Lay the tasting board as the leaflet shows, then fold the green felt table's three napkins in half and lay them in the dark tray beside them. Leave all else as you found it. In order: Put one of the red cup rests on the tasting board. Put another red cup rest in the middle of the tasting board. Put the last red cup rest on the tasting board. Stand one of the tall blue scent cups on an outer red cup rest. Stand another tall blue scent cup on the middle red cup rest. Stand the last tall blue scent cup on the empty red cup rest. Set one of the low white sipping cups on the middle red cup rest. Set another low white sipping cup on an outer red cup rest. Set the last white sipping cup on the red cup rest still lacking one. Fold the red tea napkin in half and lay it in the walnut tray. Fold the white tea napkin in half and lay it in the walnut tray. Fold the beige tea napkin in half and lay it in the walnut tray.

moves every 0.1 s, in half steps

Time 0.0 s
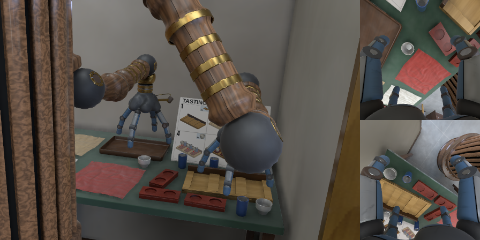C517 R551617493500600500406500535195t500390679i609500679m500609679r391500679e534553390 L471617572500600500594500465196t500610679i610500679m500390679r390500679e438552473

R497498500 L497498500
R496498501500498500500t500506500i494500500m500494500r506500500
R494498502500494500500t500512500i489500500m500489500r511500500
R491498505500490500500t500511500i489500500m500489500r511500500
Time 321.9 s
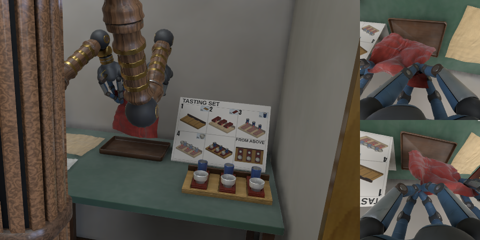C517 R477591627488595530434470568000t500491678i513504679m496510678r487500681e474576515 L437595631525594521425533442000t500508679i510501683m499489680r490499681e373573533

R501510504495520497500 L501488514505502516500
R500506503495518497500 L501488514504502515500
R500504503496516498500 L500490510502502512500
R498504501496512498500 L498492507502502509500
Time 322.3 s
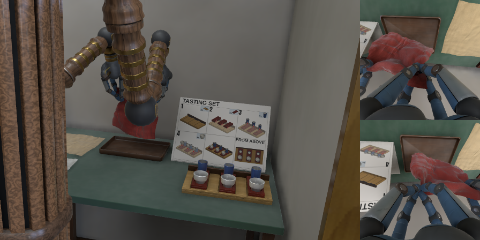C517 R478593628494596528443474578000t500491678i513504679m496510678r487500681e473576517 L437593635516596523421526444000t500508679i510501683m499489680r490499681e376570537

R498502501497508500500 L498494504502500506500
hold
hold
R497498497
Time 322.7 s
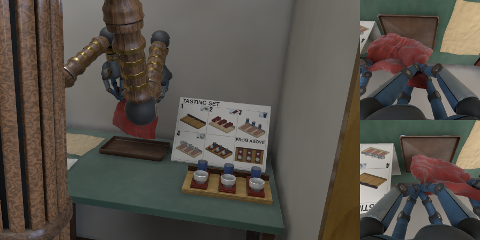C517 R478593628494596527445474579000t500491678i513504679m496510678r487500681e473575517 L437593635514596524421525444000t500508679i510501683m499489680r490499681e377569538

hold
hold
hold
hold
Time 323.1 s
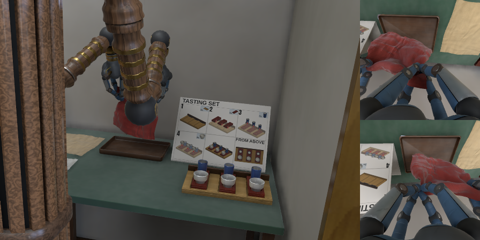C517 R478593628494596527445474579000t500491678i513504679m496510678r487500681e473575517 L437593635514596524421525444000t500508679i510501683m499489680r490499681e377569538

hold
R496498498
hold
R496498498
hold
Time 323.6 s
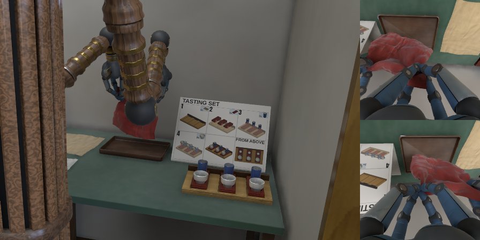C517 R478593628494596527445474579000t500491678i513504679m496510678r487500680e473575517 L437593635514596524421525444000t500508679i510501683m499489680r490499681e377569538

hold
hold
R498498504 L498498504503500500500
R499500508502500499500 L499500511
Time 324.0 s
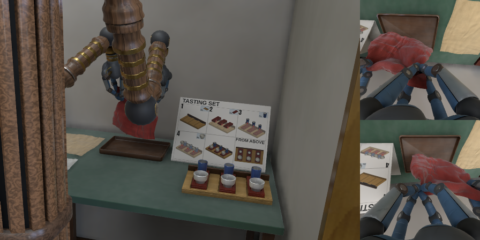C517 R478593629494596527445474579000t500491678i513504679m496510678r487500680e473575518 L438593636514596525421525445000t500508679i510501683m499489680r490499681e377569538

R501500517504502499500 L499502518504500499500
R500502523506502498500 L500502523506500498500
R501504530509500498500 L500504528509500498500
R502504534510500497500 L500504536510500497500
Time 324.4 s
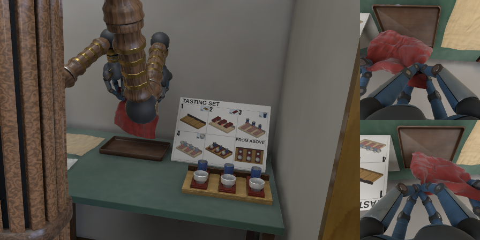C517 R479594635495595532445471578000t500491678i513504679m496510678r487500680e473575519 L438594642515595529421529446000t500508679i510501683m499489680r490499681e377569540

R503504536510502497500 L500504536510498497500
R503504536512502498500 L500504536510498497500
R503504536512502498500 L500504536512500498500
R502504534510502497500 L500504536512500498500
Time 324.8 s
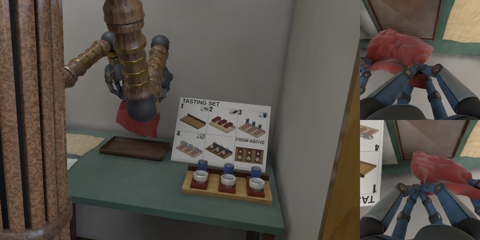C517 R480595644497592539445466576000t500491678i513504679m496510678r487500680e474574521 L439596651516592536422534448000t500508679i510501683m499489680r490499681e377568542

R502504534510500497500 L500506536510498497500
R502506534512500498500 L500506536510498497500
R503508536512502498500 L502506534510500497500
R505510535509502498500 L505508535509500498500
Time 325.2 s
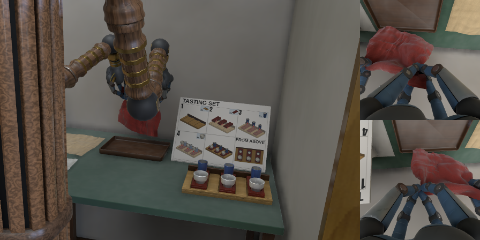C517 R481598652499589545445462574000t500491678i513504679m496510678r487500680e474573523 L440597659517589542423539449000t500508679i510501683m499489680r490499681e377567543

R505510535509500498500 L505510535509500498500
R505510535509500498500 L503512533509500498500
R505512532509502498500 L502512532509498498500e510490510
R504512530509502498500 L503512533509498498500
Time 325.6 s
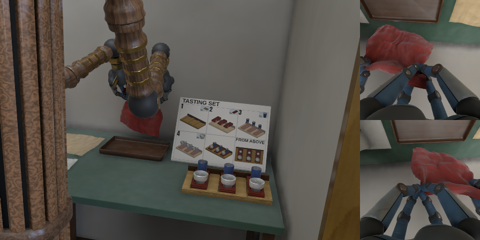C517 R482601660500587550445458572000t500491678i513504679m496510678r487500680e474571525 L441600667517587547424542451000t500508679i510501683m499489680r490499681e378565546

R504516530509502498500 L504516530509500498500
R503520526509500498500 L503520526507500499500
R501528514 L501528514504500499500
R498532501 L498534501
